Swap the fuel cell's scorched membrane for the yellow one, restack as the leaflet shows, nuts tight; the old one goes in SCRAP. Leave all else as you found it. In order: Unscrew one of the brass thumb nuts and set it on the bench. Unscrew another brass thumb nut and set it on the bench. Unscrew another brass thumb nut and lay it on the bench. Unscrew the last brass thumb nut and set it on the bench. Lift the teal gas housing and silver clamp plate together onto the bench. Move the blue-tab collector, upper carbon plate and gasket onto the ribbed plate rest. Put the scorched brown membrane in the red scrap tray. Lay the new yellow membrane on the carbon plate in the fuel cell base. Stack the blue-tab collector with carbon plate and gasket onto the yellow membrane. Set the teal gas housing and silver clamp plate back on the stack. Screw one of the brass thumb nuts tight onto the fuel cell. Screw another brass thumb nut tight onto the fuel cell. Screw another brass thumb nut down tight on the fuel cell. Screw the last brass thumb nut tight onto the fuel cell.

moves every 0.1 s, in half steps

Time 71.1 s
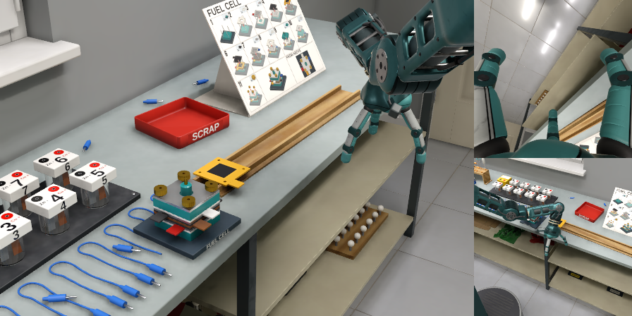C528 R570654549500600500414500551148t500416653i573542653m427542653e564589493

hold
R500494500
R500480500e500482500
R500464500e500464500
R500452500e500456500
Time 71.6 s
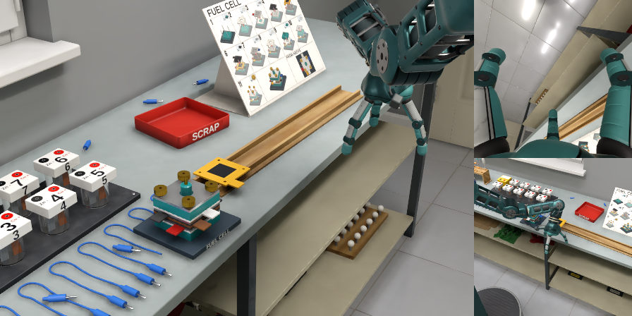C528 R570648550500600500414500551148t500416653i573542653m427542653e564586493

R501450498e500458500
R500452500e500456500
R498458499e500458500
R498466499e500458500
R500482500e500468500
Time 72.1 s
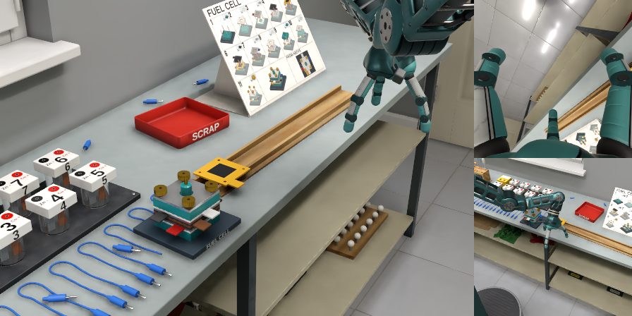C528 R570637549500600500414500551148t500416653i573542653m427542653e564574493

R500496500
hold
hold
hold
R499478512506480499500t500501500i499500500m501500500
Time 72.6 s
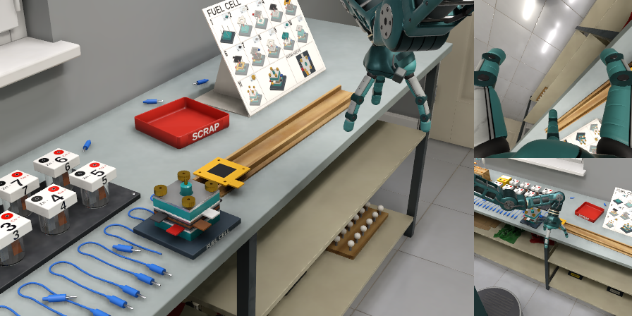C528 R570636550500600500413500550148t500416653i573542653m427542653e564572493

R500454520511460499500t500507500i494497500m506497500
R499438512508444499500t500512500i490494500m510494500
R498428499500434497500t500511500i490494500m510494500
R496426489495430496500t500508500i491495500m509495500
R489432481494430498500t500505500i491495500m509495500
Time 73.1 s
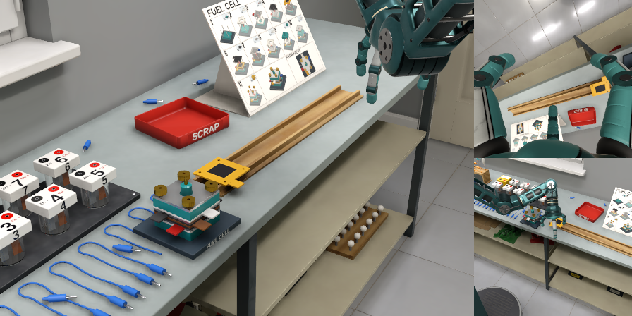C528 R570620551500600504400500501125t500429653i561535653m439535653e563579487

R477442472496432499500t500505500i491495500m509495500
R464452465496436499500t500506500i491495500m509495500
R450462456497440498500t500507500i491495500m509495500
R440474450498444499500t500508500i490494500m510494500
R427484441497448500500t500508500i490494500m510494500
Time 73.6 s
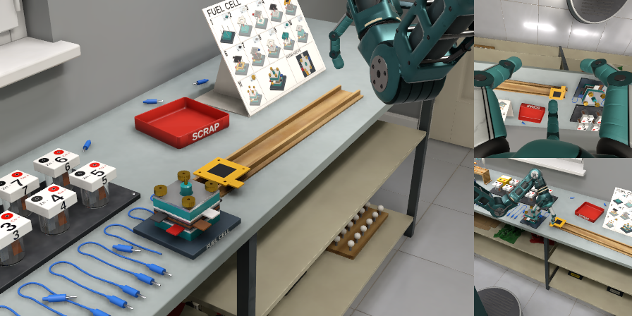C528 R557607539500600501420501440094t500440653i546526653m454526653e559586477

R418490436497450500500t500508500i490494500m510494500
R415494436500452500500t500508500i490494500m510494500
R414496435499452502500t500508500i489494500m511494500
R415496434499450502500t500509500i489494500m511494500
R416496435499450502500t500512500i490494500m510494500
